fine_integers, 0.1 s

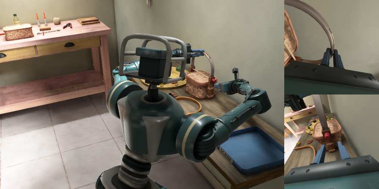R 646 101 122, 34 87 -35, 93 -36 0, 40. L 685 267 267, 81 -59 -1, 1 0 100, 12. Base. Camera -693 -760 876, 58 67 -46, 74 -67 -4
64587,10068,12187,-17810,-12146,-12377,3958,68509,26685,26744,14509,7378,7296,1209,0,0,0

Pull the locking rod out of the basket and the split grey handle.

64539,10075,12276,-17802,-12148,-12380,3958,69570,27650,26929,14572,6756,6750,0,-7,15,-1
